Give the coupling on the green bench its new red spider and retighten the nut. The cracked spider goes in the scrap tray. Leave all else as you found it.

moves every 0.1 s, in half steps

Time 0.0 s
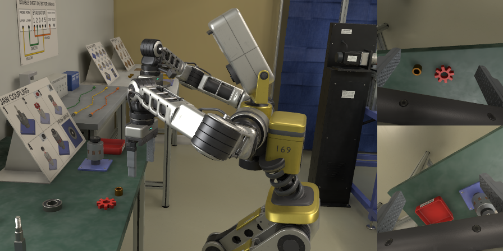C516 R469586583500600500470500405110e504562637 L471605500500600501470501405110e516563445

hold
R500496500 L500496500
R500486500e500486500 L500486500e500486500
R500470500e500470500 L500470500e500470500
R500458500e500458500 L500458500e500458500
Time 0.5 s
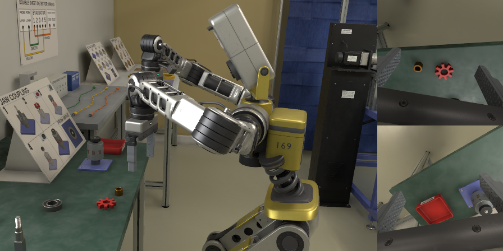C516 R469581583500600500470500405110e504559637 L471601500500600501470501405110e516559445

R500450500e500452498 L500450500e502452502
R500450500e500454498 L500450500e502452502
R500454500e500456498 L500454500e500456500
R500460500e500458500 L500458500e500458500
R500462500e500460500 L500462500e500460500
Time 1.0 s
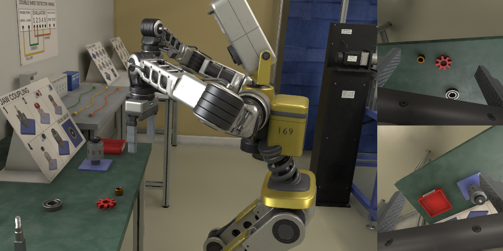C516 R469568583500600500470500405110e505546637 L471588500500600501470501404110e516547445

R500462500e500462500 L500462500e500462500
R500460500e500460500 L500462500e500462500
R500460500e500460500 L500462500e500462500
R500462500e500462500 L500462500e500462500
R500464500e500464500 L500462500e500462500
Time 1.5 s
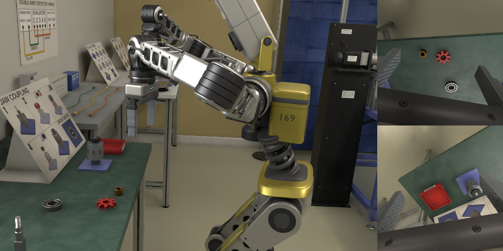C516 R469557583500600500470500405110e505535637 L471577500500600501470501405110e516536445

R500470500e498468502 L500470500e498468498
R500484500e498478504 L500484500e498480496
L500496500
R500500500
hold
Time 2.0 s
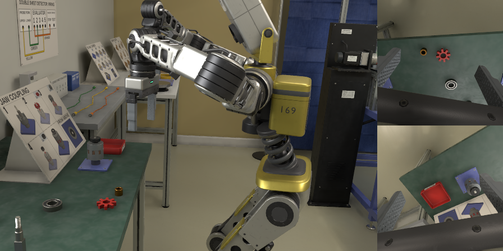C516 R469554583500600500470500405110e504531638 L471574500500600501470501405110e516531445

hold
hold
B501500503
B503500512
B505500524
B508500536
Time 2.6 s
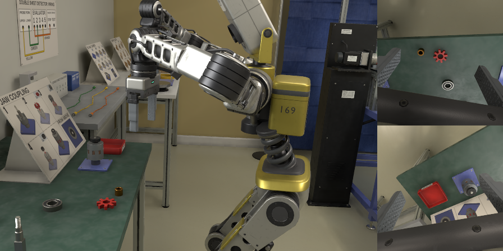C516 R467554580500600500474500404110e501531635 L472574497500600501474501403110e519531444

R500500498 L500500498 B511501547
R498500498 L500500498 B514501557
B515501565
B516501571
B517501574
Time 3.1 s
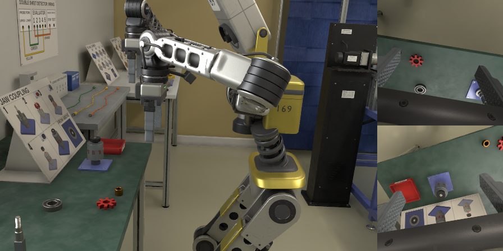C516 R458554558500600500496500400110e478531620 L482574479500600501496501400110e539532437

R501500498 B518501576
L500500500 B518501575
B517501572
B515501566
B513501559
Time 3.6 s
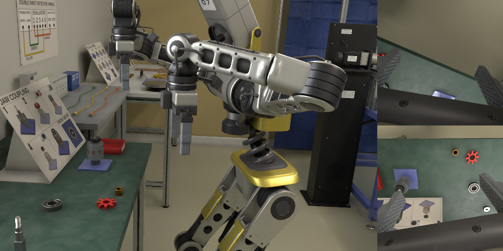C516 R454554529500600500523500403110e457531594 L499574460500600501524501403110e566532436

B511501550
B509500540
R500500503 B507500528
L499500502 B504500515
R498500503
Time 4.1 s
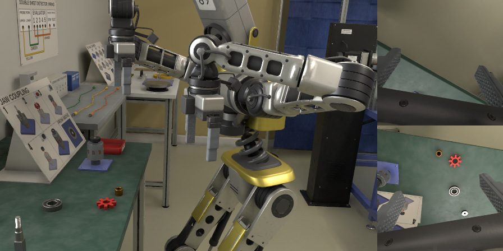C516 R455554516500600500536500407110e449531580 L508574453500600501536501407110e578532437

R499498502 L499500502
hold
hold
hold
E493502
E471509
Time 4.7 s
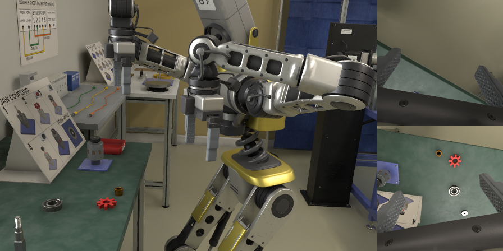C516 R455554516500600500536500407110e449531581 L508574453500600500536501407110e578531438

E438519
E406529
E385535
E382536
E398531
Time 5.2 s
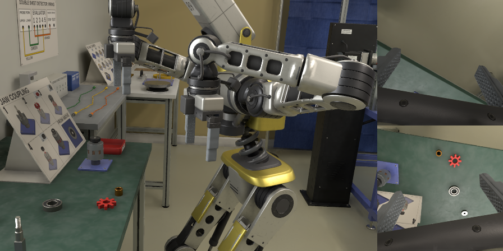C516 R455554516500600500536500407110e449531581 L508574453500600500536501407110e578531438

E429522
hold
hold
hold
hold
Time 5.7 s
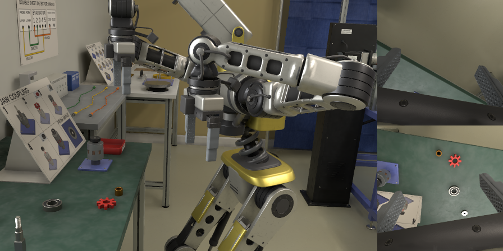C516 R455554516500600500536500407110e449531581 L508574453500600500536501407110e578531438

hold
hold
R498502504500502500460
R491514518500510500460e491498522
R482528535500522500460e484496549
R473542553500534500483e482492575
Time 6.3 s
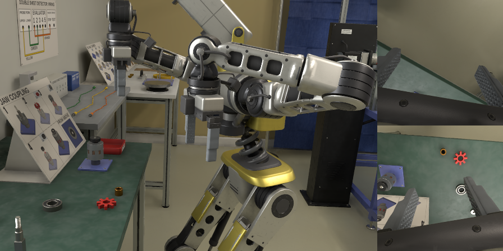C516 R452558521500600500525500403060e447530586 L508574453500600501536501407110e578531438

R465552566500542500500e485484591
R462558574500546500500e491484597
R462558576500548498500e493500590
R464558574500548498500e492520583
R462558574500546500500e494528578
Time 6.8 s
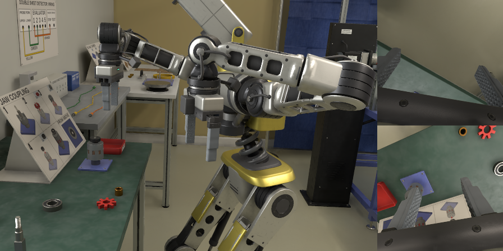C516 R442574541500600500481500402060e443530610 L508574453500600501536501407110e578531438

R462558574500546500500
R462560574500546500500
R462560574500546500500
R462558574502546500500
R464556572502546500500
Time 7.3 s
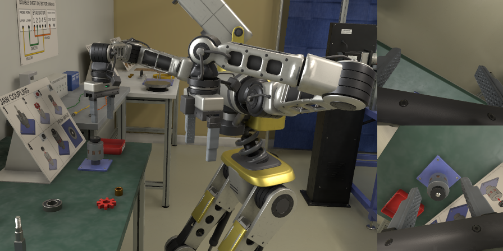C516 R431591562500600500441500420060e444539631 L508574453500600501536501407110e578531437

R465554568500542500500
R473542551500534500500
R482528535500524500500
R491514518
hold
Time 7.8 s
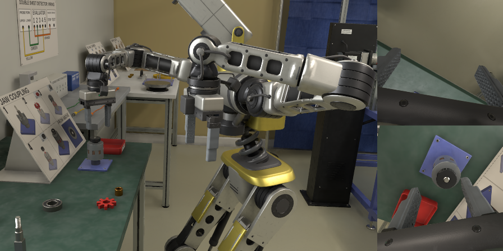C516 R426599572500600499424500435060e448545641 L508574453500600501536501407110e578531437

hold
hold
R490512497500502500488
R482526495e493502486
R486538495500502500500
R496542496500502500500
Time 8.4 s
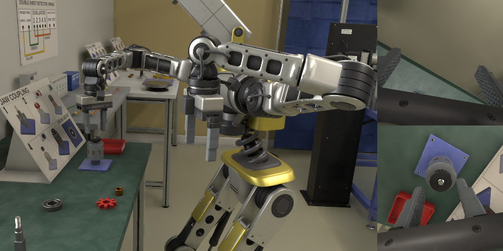C516 R423604571500600500423500436048e447546639 L508574453500600501536501407110e578531438

R500542500
R498532500
R500518500
hold
hold
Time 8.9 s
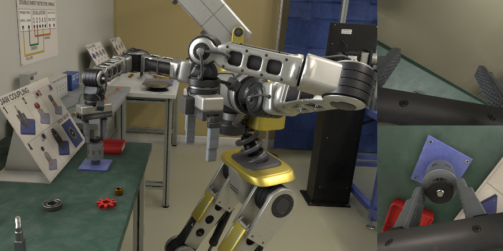C516 R423611571500600500423500437048e446548639 L508574453500600500536501407110e578531438

hold
R500500500500484500460
R500500500500462500460
R500500500500428500464
R500500500500398500500
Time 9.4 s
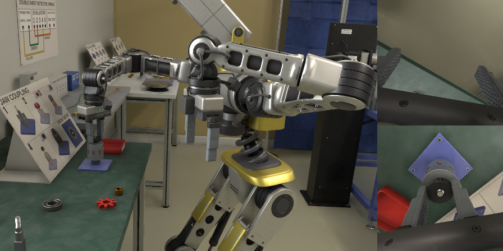C516 R423611571500600500453500412034e446549639 L508574453500600500536501407110e578531438

R500500500500384500500e500498500
R500500500500382500500
R500502500500382500500
R500502500500382500500
R500502500500382500500e500502500
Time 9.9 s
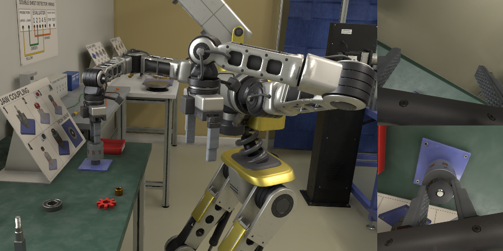C516 R423611571500600500558500419034e446550639 L508574453500600500536501407110e578531437

R500502498498392500500
R500502498500432500500
hold
R500502498498496500500
hold
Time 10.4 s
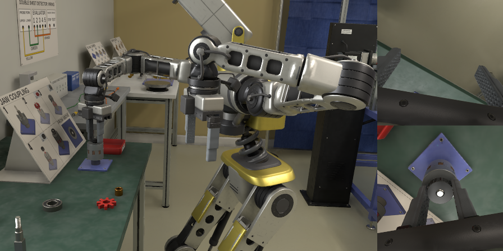C516 R423611571500600500586500449034e446550639 L508574453500600500536501407110e578531437

hold
R500502498500502500514
R500502498500502500512
hold
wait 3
R500498500
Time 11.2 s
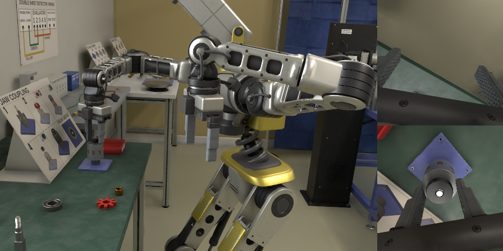C516 R423611571500600500586500449046e446550639 L508574453500600501536501407110e578531437

R500482500496506498500
R498468500488516499500
R492478502472542501500
R486494505458562502500
R484506507460560504500
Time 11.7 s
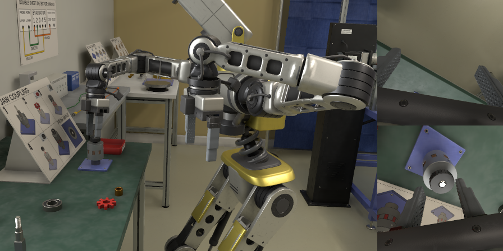C516 R421607572495597478564486424046e451551648 L508574453500600500536501407110e578531437

R488510503470546508500e534506546
R494516500484524505500e517502521
R498516500e504508506
R500516500e500504500
R500516500502500500500e498504498
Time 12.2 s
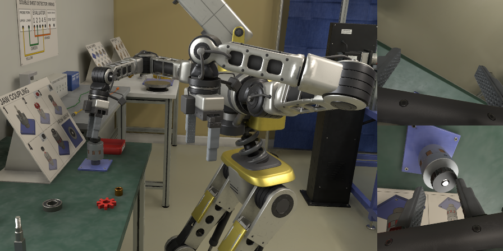C516 R420608572488594468552478417046e456552655 L508574453499600500536501407110e578531438

hold
hold
R507514510
R513514519
R510514530
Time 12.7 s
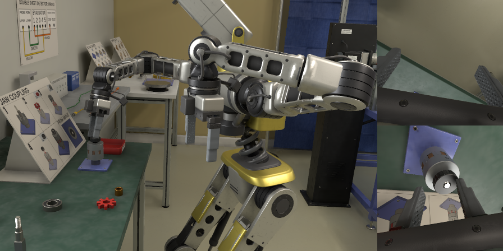C516 R421608573488594467551478417046e457553657 L508574453500600501536501407110e578531437

R500516534
R485516529
R475516521
R470516510
R472516495
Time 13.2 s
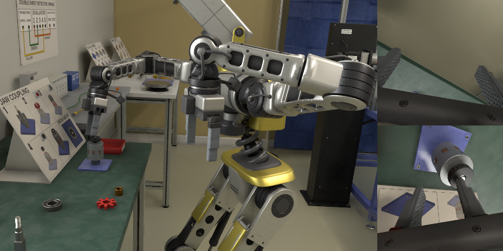C516 R417608578489594467551477417046e459553658 L508574453499600500536501407110e578531438

R477516485
R487516477
R501516474
R511516475
R521516485
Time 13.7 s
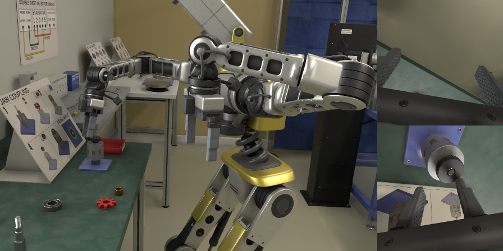C516 R416608572488594468551478417045e455553654 L508574453500600500536501407110e578531438

R530516494
R530516506
R527516519
R515516527
R504516532
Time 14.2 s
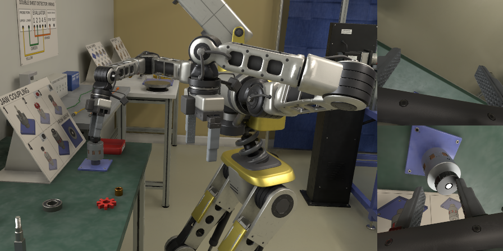C516 R421608574488594467551477417046e458553657 L508574453500600501536501407110e578531438

R490516531
R479516525
R473516513
R470516502
R473516489
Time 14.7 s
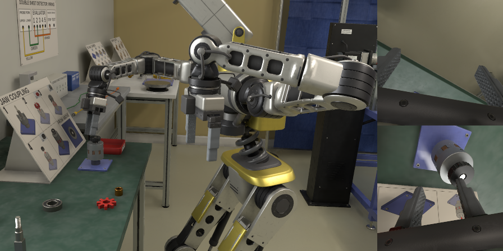C516 R416608577489594467551477417046e459554658 L508574453499600500536501407110e578531438

R483516479e479494473
R495516474
R507516476
R519516481
R527516489
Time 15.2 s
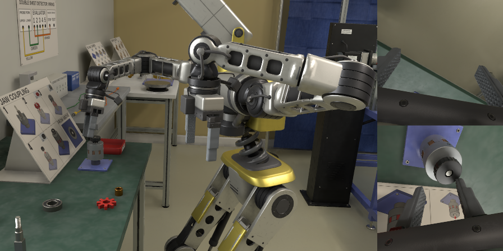C516 R417608572488594468551478417045e455552654 L508574453500600500536501407110e578531438

R530516502
R529516515
R519516525
R510516530
R496516532
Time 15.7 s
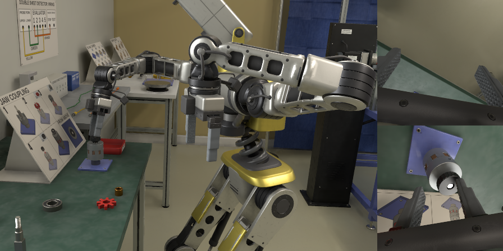C516 R421608575488594467551477417046e459553658 L508574453500600501536501407110e578531438

R483516529
R475516519
R472514507
R474516493
R479516483
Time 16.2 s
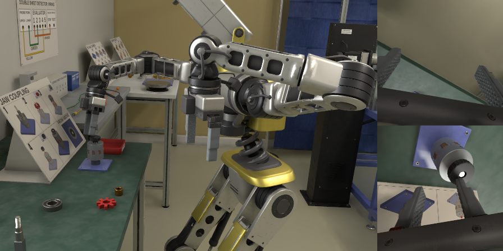C516 R415608577489594467551477417046e458553657 L508574453499600500536501407110e578531438

R491516476
R501516474
R515516477
R523516485
R530516496
